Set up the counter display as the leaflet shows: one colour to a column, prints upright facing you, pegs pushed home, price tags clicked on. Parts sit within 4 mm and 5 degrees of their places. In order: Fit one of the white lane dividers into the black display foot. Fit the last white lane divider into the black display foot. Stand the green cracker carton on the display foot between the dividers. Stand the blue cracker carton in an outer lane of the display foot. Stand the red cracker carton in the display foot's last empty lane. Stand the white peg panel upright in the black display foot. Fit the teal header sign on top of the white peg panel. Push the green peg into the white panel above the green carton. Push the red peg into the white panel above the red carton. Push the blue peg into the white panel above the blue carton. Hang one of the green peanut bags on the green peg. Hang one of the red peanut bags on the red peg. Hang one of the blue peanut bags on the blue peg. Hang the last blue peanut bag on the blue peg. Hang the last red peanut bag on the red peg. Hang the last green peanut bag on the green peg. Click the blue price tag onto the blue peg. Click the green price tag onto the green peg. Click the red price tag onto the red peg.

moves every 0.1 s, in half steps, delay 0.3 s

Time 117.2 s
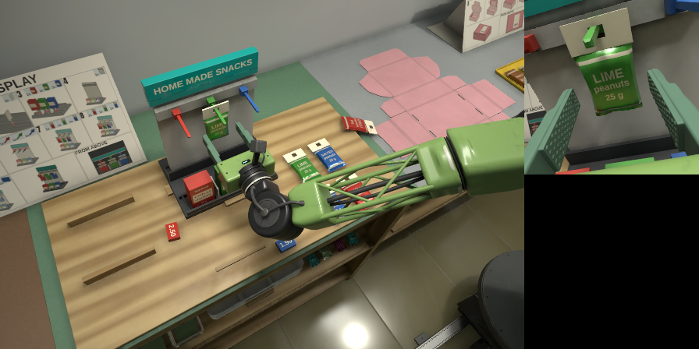C555 R487649382450505587587499550071e619590331

R574532494464500480500
R577532496466500480500
R576536494466502480500
R576534492464502480500
R578532492464502480500
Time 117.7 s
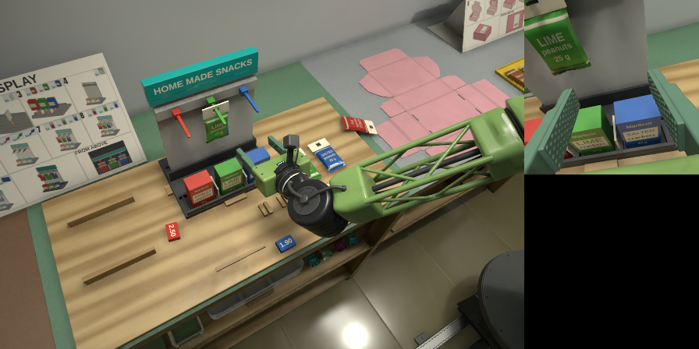C555 R507658380453537581586499550071e631569332

R578532494466500480500
R578534492466500480500
R577532490464502480500
R577530488464500480500
R579530489465500478500
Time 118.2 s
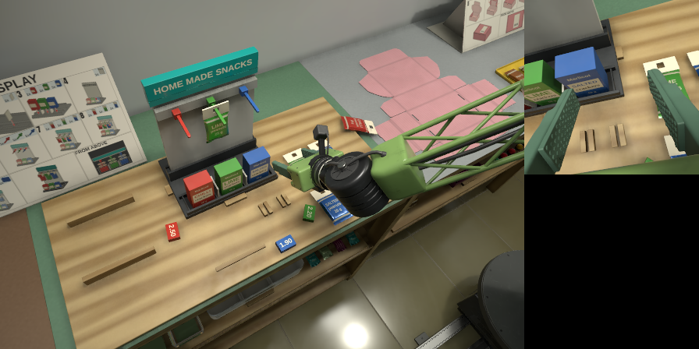C555 R528667377463567564587500550071e642553337

R579528489465500478500
R577530488464500480500
R579528489464502480500
R579528487466502480500
R579526487466500480500
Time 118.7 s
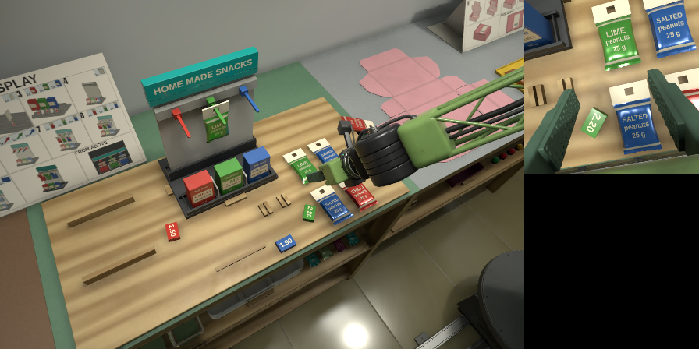C555 R550675374478589539587499550071e651543344

R577524488466500480500
R575522488466500482500
R561518489471500485500
R544512494480500489500
R524508496488500492500
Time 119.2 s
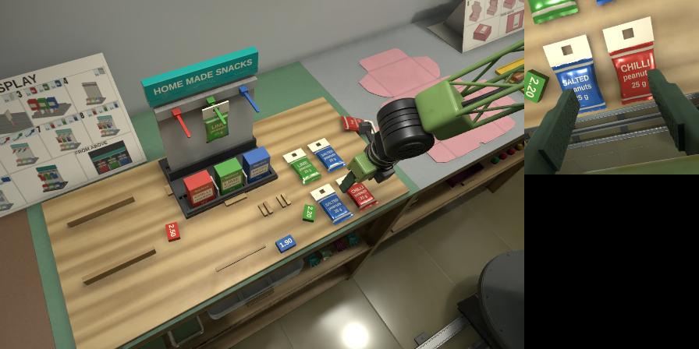C555 R571682371495599510587499550071e657539353

hold
hold
hold
R498516509
R492532514
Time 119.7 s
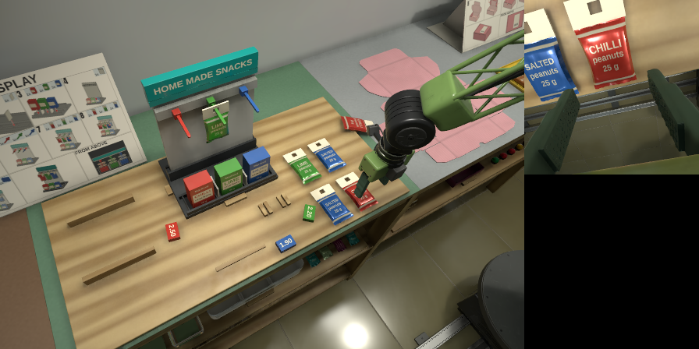C555 R577684370500600501587499550071e658538356

R489546518
R491550516
R492546514
R496540509
R497528505
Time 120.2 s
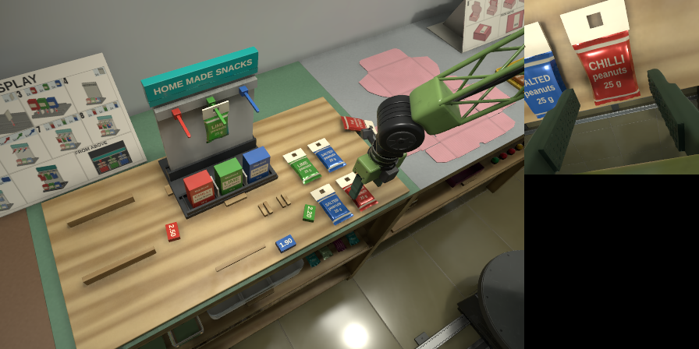C555 R576693373501600501587499550071e652544359

R498516502
R500506502
hold
hold
hold
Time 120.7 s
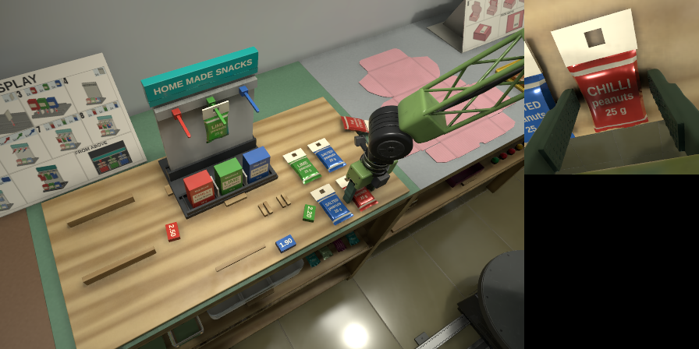C555 R575699375501600501587499550071e649548361

R500500500500500500482
hold
hold
hold
hold
hold
